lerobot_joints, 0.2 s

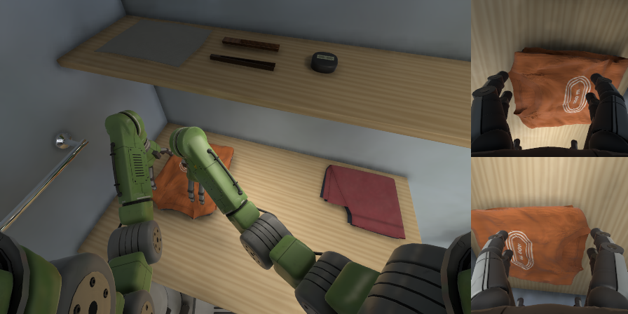R joints -42 13 33 71 111 153 -9, 456 115 151, 9 -3 -100, -96 26 -9, 126, tips 18 -74 147, 18 74 147, -18 74 146, -18 -74 146. L joints 14 -8 59 66 124 146 -87, 510 295 153, 8 -3 -100, 96 -26 9, 126, tips 19 74 146, 18 -74 146, -18 -74 146, -18 74 146. Torso joints 740. Base. Head 0 54. Camera 107 2 797, 58 0 -81, 0 -100 0
{"right_j1.pos": -42.2, "right_j2.pos": 13.5, "right_j3.pos": 33.0, "right_j4.pos": 71.1, "right_j5.pos": 110.8, "right_j6.pos": 152.7, "right_j7.pos": -9.1, "right_grip.pos": 100, "right_thumb_x.pos": 18.2, "right_thumb_y.pos": -74.4, "right_thumb_z.pos": 146.8, "right_index_x.pos": 18.4, "right_index_y.pos": 74.0, "right_index_z.pos": 146.8, "right_middle_x.pos": -18.4, "right_middle_y.pos": 74.3, "right_middle_z.pos": 146.4, "right_ring_x.pos": -18.4, "right_ring_y.pos": -74.1, "right_ring_z.pos": 146.3, "left_j1.pos": 14.3, "left_j2.pos": -8.1, "left_j3.pos": 58.6, "left_j4.pos": 65.9, "left_j5.pos": 124.1, "left_j6.pos": 146.4, "left_j7.pos": -86.9, "left_grip.pos": 100, "left_thumb_x.pos": 18.6, "left_thumb_y.pos": 73.6, "left_thumb_z.pos": 146.1, "left_index_x.pos": 18.4, "left_index_y.pos": -73.6, "left_index_z.pos": 146.2, "left_middle_x.pos": -18.4, "left_middle_y.pos": -73.8, "left_middle_z.pos": 146.3, "left_ring_x.pos": -18.4, "left_ring_y.pos": 73.5, "left_ring_z.pos": 146.3, "t1.pos": 740.2, "forward.pos": 0.0, "left.pos": 0.0, "turn_left.pos": 0.0, "pan.pos": 0.0, "tilt.pos": 54.4}

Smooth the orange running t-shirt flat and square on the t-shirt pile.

{"right_j1.pos": -41.9, "right_j2.pos": 6.5, "right_j3.pos": 39.8, "right_j4.pos": 73.2, "right_j5.pos": 106.4, "right_j6.pos": 157.3, "right_j7.pos": -13.8, "right_grip.pos": 100, "right_thumb_x.pos": 18.2, "right_thumb_y.pos": -74.6, "right_thumb_z.pos": 147.0, "right_index_x.pos": 18.4, "right_index_y.pos": 73.9, "right_index_z.pos": 146.9, "right_middle_x.pos": -18.4, "right_middle_y.pos": 74.3, "right_middle_z.pos": 146.2, "right_ring_x.pos": -18.4, "right_ring_y.pos": -74.0, "right_ring_z.pos": 146.3, "left_j1.pos": 15.4, "left_j2.pos": -10.8, "left_j3.pos": 61.4, "left_j4.pos": 67.0, "left_j5.pos": 123.1, "left_j6.pos": 147.9, "left_j7.pos": -89.0, "left_grip.pos": 100, "left_thumb_x.pos": 18.6, "left_thumb_y.pos": 73.6, "left_thumb_z.pos": 146.2, "left_index_x.pos": 18.4, "left_index_y.pos": -73.7, "left_index_z.pos": 146.2, "left_middle_x.pos": -18.4, "left_middle_y.pos": -73.8, "left_middle_z.pos": 146.3, "left_ring_x.pos": -18.4, "left_ring_y.pos": 73.6, "left_ring_z.pos": 146.3, "t1.pos": 740.2, "forward.pos": 0.2, "left.pos": -0.1, "turn_left.pos": 0.0, "pan.pos": -0.1, "tilt.pos": 54.4}
